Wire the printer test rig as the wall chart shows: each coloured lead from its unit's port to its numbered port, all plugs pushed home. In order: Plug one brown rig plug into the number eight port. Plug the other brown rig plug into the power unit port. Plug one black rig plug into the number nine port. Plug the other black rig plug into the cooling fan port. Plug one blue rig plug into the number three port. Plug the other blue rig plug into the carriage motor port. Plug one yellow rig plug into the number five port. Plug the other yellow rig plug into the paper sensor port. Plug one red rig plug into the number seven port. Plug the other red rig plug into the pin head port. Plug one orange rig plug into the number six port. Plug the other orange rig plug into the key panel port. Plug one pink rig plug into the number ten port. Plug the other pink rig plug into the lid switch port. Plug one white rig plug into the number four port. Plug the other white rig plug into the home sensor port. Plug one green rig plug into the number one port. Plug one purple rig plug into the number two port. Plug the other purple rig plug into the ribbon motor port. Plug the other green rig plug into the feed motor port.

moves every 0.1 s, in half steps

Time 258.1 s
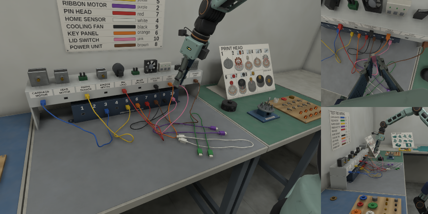C529 R526571435474595518560501580015e571468347

R554518591501546499500
R547524590503546500500
R536528578503544500500
R524528565501538499500
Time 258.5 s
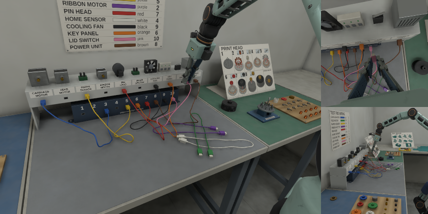C529 R537576454482595525584502555015e567479355

R509524548503524497500
R499518533
R496512518503502500500
R497506509
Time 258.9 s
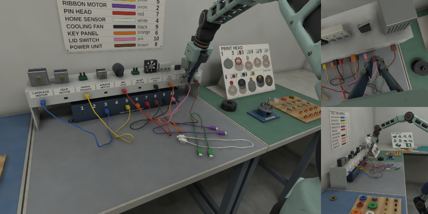C529 R538580462486595528589500545015e563486360

hold
R500500500
hold
hold
R497502506
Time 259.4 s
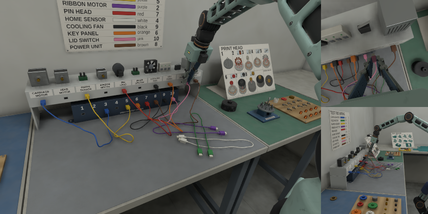C529 R538580462486595529589500545015e563486360

R495504509
R493506510
R496506510
R496504510
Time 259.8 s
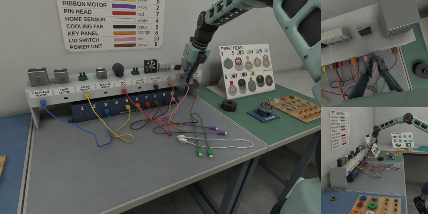C529 R537581464486595528589500545015e562489362

R495506509
R495504511
R490504516
R489504520
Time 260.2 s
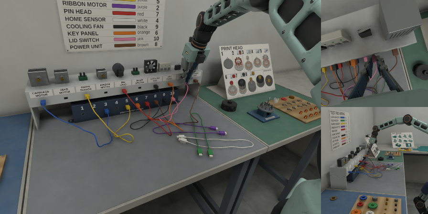C529 R536581466486595528589500545015e561492363

R488504521
R489506520
hold
R489506517
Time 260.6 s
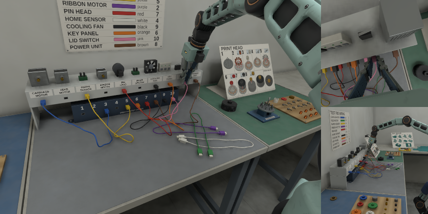C529 R536581467486595527589500545015e560495364

R490506516
R495504509
R499502501
R500502497
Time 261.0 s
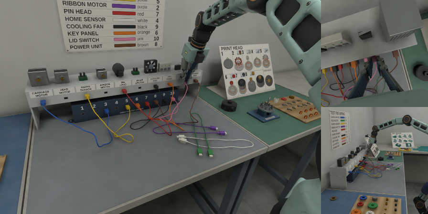C529 R536581467486595528589500545015e560493364

R501500496
R501500496
hold
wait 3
R503500494497500500510
